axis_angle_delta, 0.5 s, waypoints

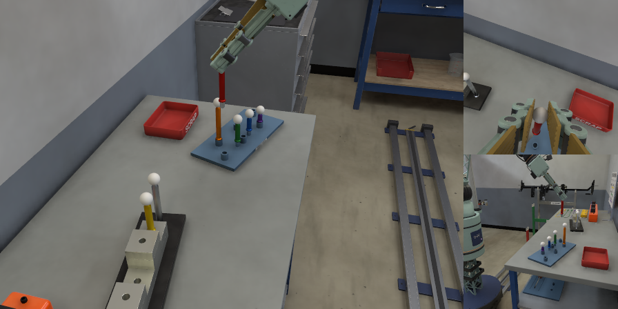R 824 -52 1176, 62 17 -77, 28 -96 1, 22. Camera 583 797 1531, 20 -79 -57, -97 -25 0

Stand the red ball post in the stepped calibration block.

position: -0.4 20.5 0.2; rotation: 0.05 0.01 1.00 13.8; gripper: 0.0
